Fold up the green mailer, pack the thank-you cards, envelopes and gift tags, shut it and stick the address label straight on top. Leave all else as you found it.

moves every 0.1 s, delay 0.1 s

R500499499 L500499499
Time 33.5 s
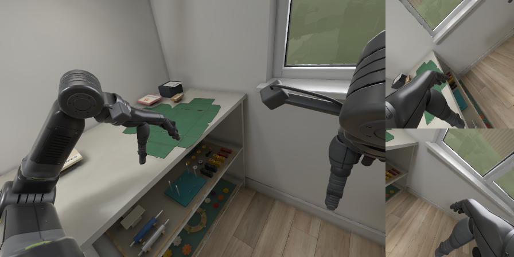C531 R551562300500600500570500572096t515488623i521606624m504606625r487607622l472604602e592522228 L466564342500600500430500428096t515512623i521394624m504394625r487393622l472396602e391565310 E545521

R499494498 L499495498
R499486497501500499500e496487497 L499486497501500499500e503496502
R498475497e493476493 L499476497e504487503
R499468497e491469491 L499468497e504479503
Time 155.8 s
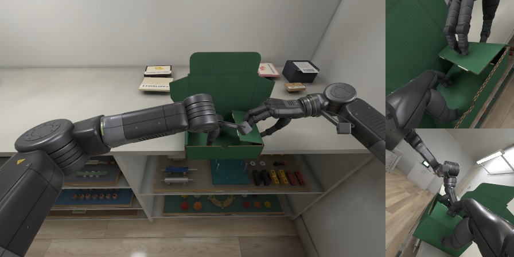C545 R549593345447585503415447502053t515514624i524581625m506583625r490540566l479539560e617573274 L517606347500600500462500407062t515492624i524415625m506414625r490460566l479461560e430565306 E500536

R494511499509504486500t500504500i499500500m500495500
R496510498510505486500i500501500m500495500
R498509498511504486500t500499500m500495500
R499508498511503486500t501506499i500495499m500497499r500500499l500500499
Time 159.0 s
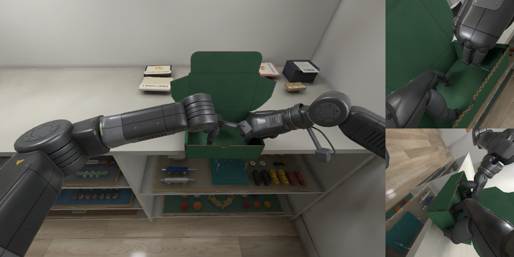C545 R550601345500589545400500501017t516533624i523566626m506564625r490541559l479541554e624565267 L517606346501600500462500407063t515490624i524416625m507409625r490460565l479461559e430565306 E500536

Rt502525490r499501499 Lt500491500r500500497l501500497
Rt502526489m499487494 Lt500496500i500503500r500500497l501500497
Rt502527488i498483494l500500499 Lt500500499i500501500r500500497
Lt500502500l500499498
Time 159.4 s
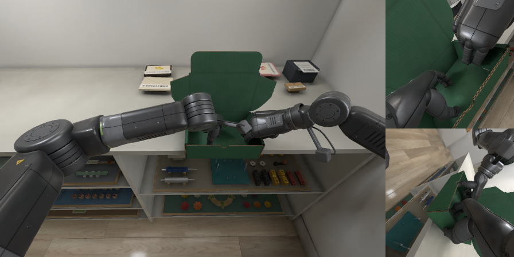C545 R551601345500589545400500501016t516533624i523566626m506563625r490542559l479541553e624565267 L517606346501600499462499407057t515486624i524416625m506413625r490460561l479461555e430565306 E500536

R500497500m500487494r500500499 Lt500502500m500502500r500499499
Rt501513496i499493498m500494498 Lt500503500i500499500r500499500l500499500
R498497499500500499500t500498501i500503501m500502501r500500501l500500501 Lr500499502l500500502
R496498499500500498500t500497501i500505501m500504501r500500501 Lm500501501
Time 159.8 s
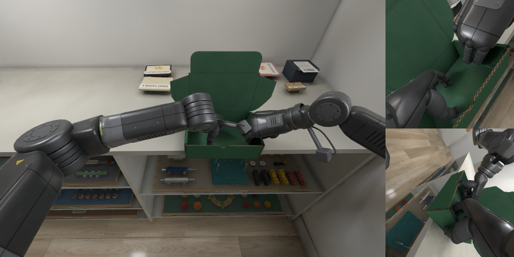C545 R551601345500589545400500501013t516534624i523563625m506561624r490542558l478541553e623565267 L517606346501600499462499407057t515487624i524416625m506413624r491459561l479460555e430565306 E500536

R496500499500500497500t500497500i500505501m500504501 Lt500503500r499500502l500501502
R497502499500500497500t499498499i500504500m500504500 Lr499501502
R497502499500500498500i500501500m500502500 Ll500500501
R497502499500500498500 Lr500500501l500500501
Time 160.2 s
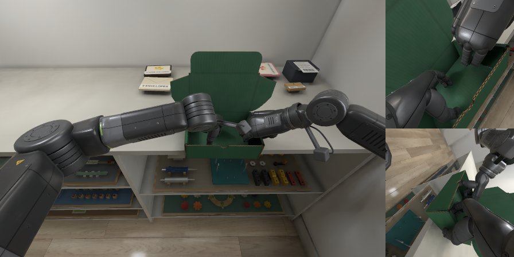C545 R550601345503589545400503501022t516530624i523568626m506566625r490542559l478541554e623564268 L517606346501600499462500407059t515488624i524416625m506413624r490460563l479461557e430565306 E500536

R497501499500500498500 Lt500503501
R497501500500500498500 Lm500501501r500500501
R497501500500500498500t501501500
R498501500500500498500 Lt500503500l501500501
